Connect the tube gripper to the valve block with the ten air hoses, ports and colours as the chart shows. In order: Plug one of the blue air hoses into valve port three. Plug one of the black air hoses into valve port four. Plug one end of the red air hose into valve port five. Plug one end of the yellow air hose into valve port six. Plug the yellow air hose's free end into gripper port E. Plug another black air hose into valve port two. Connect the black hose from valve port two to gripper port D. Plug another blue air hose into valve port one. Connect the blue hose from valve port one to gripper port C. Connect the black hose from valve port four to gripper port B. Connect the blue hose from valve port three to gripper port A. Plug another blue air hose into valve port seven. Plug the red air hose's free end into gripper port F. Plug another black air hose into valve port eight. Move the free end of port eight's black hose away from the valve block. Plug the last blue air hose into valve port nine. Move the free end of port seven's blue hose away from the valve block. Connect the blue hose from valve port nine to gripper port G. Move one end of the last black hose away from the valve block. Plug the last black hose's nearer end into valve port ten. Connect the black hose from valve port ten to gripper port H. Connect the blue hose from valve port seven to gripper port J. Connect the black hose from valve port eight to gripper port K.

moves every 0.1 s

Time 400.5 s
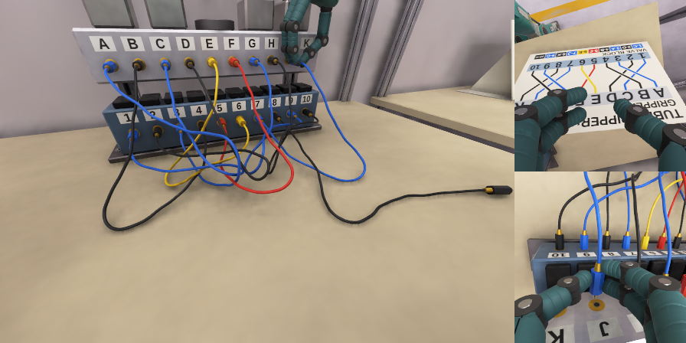C535 R521507356474596494416474453007t500484645i512509646m488508646e584444302 L383460222500600500400500494026t500522646i512479647m488479647e385436155 E480535

R496499507500499500500
R498500506
R498500505
R498499506t500513495i500491496m500489495
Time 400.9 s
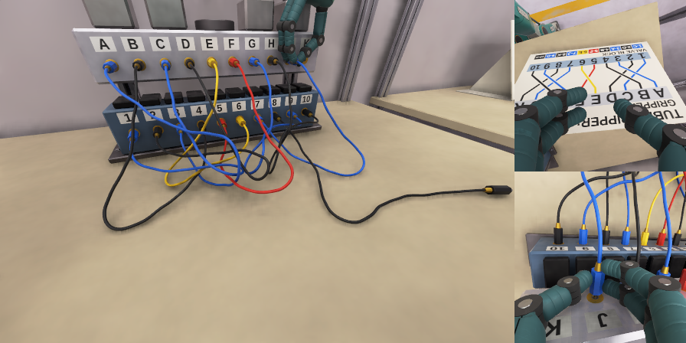C535 R520507358474596493416474453007t500484645i512509646m488508646e581445303 L383460222500600500400500494026t500522646i512479647m488479647e385436155 E480535

R498499508t500514494i500489495m500487494
R498500509t500516493i500488495m500486494
R497500510t500517492i500487494m500485493
R497499511
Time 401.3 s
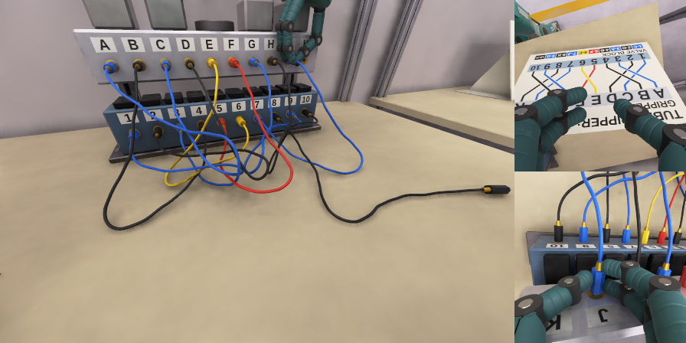C535 R519507360475596492416474453007t500485644i512509646m488508646e578446304 L383460221500600500400500494026t500522646i512479647m488479647e385436155 E480535

R497499513
R497499512
R497497511
R497497512
